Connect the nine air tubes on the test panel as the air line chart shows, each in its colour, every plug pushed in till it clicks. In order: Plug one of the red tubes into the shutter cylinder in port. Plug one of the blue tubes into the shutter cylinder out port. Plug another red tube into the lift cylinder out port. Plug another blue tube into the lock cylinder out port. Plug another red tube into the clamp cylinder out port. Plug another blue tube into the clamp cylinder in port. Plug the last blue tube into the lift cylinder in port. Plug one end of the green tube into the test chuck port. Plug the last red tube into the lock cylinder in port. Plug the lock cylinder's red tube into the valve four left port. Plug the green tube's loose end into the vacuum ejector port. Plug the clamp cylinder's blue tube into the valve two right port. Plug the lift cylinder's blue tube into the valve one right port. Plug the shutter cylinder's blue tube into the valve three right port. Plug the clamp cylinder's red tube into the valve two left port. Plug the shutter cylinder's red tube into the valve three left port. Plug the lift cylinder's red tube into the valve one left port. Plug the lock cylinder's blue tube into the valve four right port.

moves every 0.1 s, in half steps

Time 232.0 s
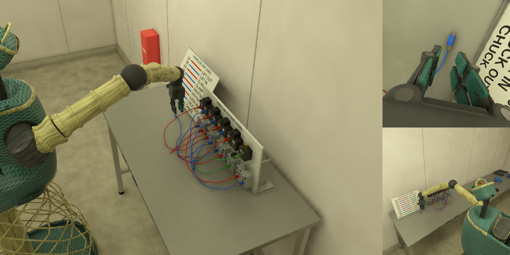C538 R477825709499600500590501543029e437713608

R499540511
R498524507
R499510503
hold
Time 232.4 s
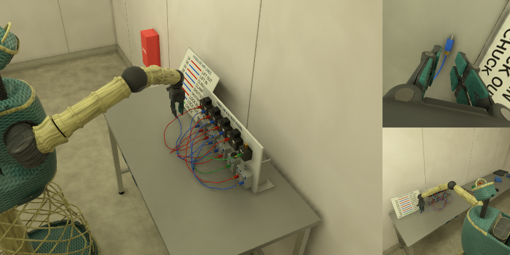C538 R477830710500600500590500543029e437717610

R500500500
hold
R498504501
R498516501
R500528500e507522502
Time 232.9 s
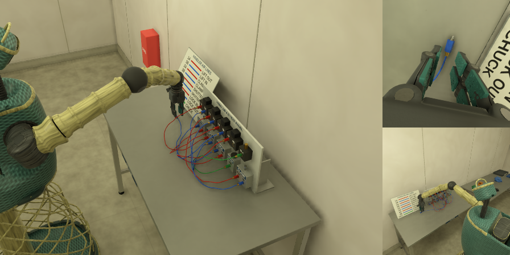C538 R476831710500600500590500543029e437717611

R500536500
R500536500
R498526501
R498516501
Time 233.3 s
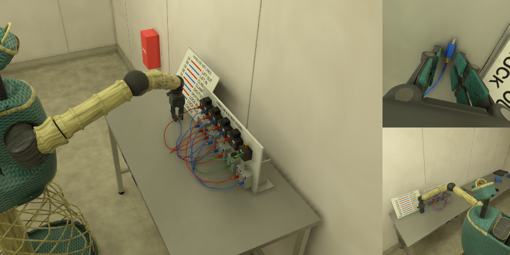C538 R476839710500600500590500543029e438722612

hold
hold
hold
hold
R500500500500500500471
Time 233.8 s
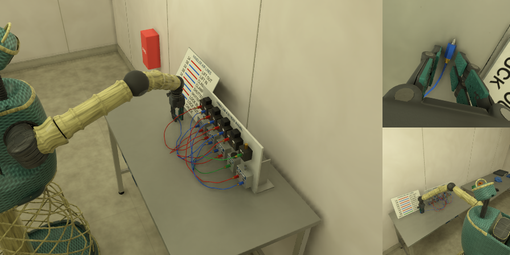C538 R476839710500600500591500543029e438723612

hold
hold
hold
R497490497
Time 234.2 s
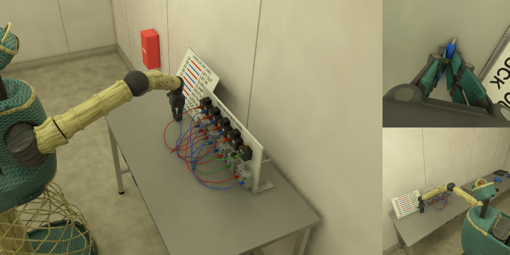C538 R477840710500600500591500543014e438723612

R495468489500502500500
R490440474500508500500
R484416450500518500500
R486400435500528500500e493402437
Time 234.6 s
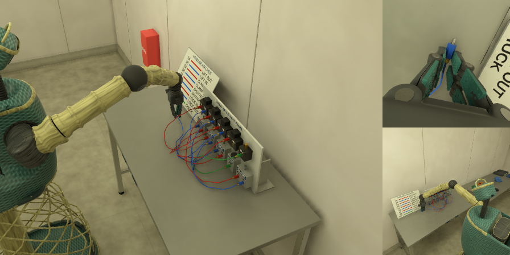C538 R475828704501600501593499536014e437710606

R496394428498534501500e491404430
R504394425499536503500
R508394426499536503500
R510394424499536503500
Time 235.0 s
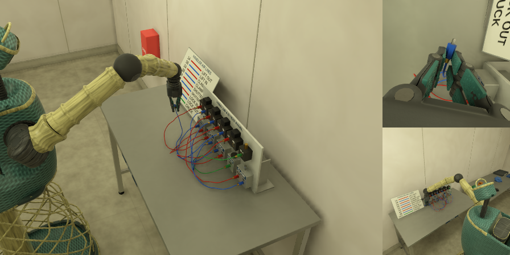C538 R475805688501600501599499511014e434690590

R512400419499536503500
R521412412498536501500e480436422
R531434398498538501500
R541458389499538503500
